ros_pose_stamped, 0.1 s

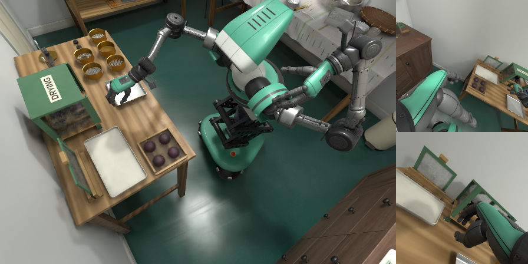R 738 -94 116, 40 4 -92, 90 16 40, 22, tips 15 28 124, 24 65 125, 6 66 126, -10 40 66, -21 39 60. L 244 286 432, 45 -63 -63, -66 -72 24, 96, tips 15 12 123, 21 -106 124, 4 -106 125, -13 -107 122, -28 -104 102. Base. Camera 699 576 891, -27 -43 -86, -91 41 8
right_pose: {position: {x: 0.7377, y: -0.0940, z: 0.1160}, orientation: {x: 0.632, y: 0.747, z: 0.146, w: 0.144}}
right_gripper: {position: 0.0221}
right_thumb: {thumb_x: 0.0154, thumb_y: 0.0283, thumb_z: 0.1239}
right_index: {index_x: 0.0237, index_y: 0.0650, index_z: 0.1250}
right_middle: {middle_x: 0.0062, middle_y: 0.0658, middle_z: 0.1256}
right_ring: {ring_x: -0.0099, ring_y: 0.0404, ring_z: 0.0659}
right_little: {little_x: -0.0211, little_y: 0.0389, little_z: 0.0598}
left_pose: {position: {x: 0.2442, y: 0.2856, z: 0.4322}, orientation: {x: 0.859, y: -0.280, z: 0.347, w: 0.252}}
left_gripper: {position: 0.0960}
left_thumb: {thumb_x: 0.0150, thumb_y: 0.0120, thumb_z: 0.1231}
left_index: {index_x: 0.0211, index_y: -0.1057, index_z: 0.1242}
left_middle: {middle_x: 0.0039, middle_y: -0.1062, middle_z: 0.1253}
left_ring: {ring_x: -0.0126, ring_y: -0.1069, ring_z: 0.1215}
left_little: {little_x: -0.0282, little_y: -0.1044, little_z: 0.1022}
base: {forward: 0.0000, left: 0.0000, turn_left: 0.000}

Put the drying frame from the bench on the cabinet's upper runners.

right_pose: {position: {x: 0.7013, y: -0.0484, z: 0.1072}, orientation: {x: 0.636, y: 0.750, z: 0.134, w: 0.126}}
right_gripper: {position: 0.0222}
right_thumb: {thumb_x: 0.0154, thumb_y: 0.0284, thumb_z: 0.1239}
right_index: {index_x: 0.0237, index_y: 0.0649, index_z: 0.1250}
right_middle: {middle_x: 0.0058, middle_y: 0.0661, middle_z: 0.1256}
right_little: {little_x: -0.0216, little_y: 0.0389, little_z: 0.0600}
left_pose: {position: {x: 0.2440, y: 0.2860, z: 0.4323}, orientation: {x: 0.859, y: -0.279, z: 0.347, w: 0.252}}
